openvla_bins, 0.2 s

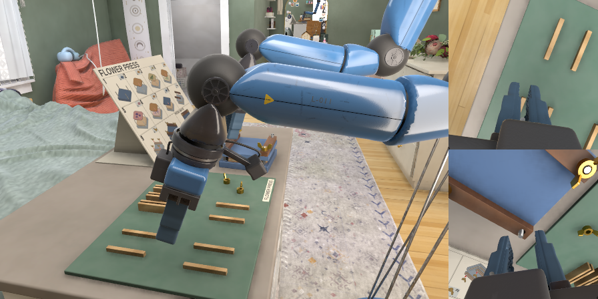R 14 -47 858, -23 90 36, 45 43 -78, 30. L -81 117 478, -33 88 35, 5 -36 93, 11. Base. Camera 362, -2 -93 -36

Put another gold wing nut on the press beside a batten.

125 146 97 129 107 114 80 128 128 128 128 128 128 31 128 128 128
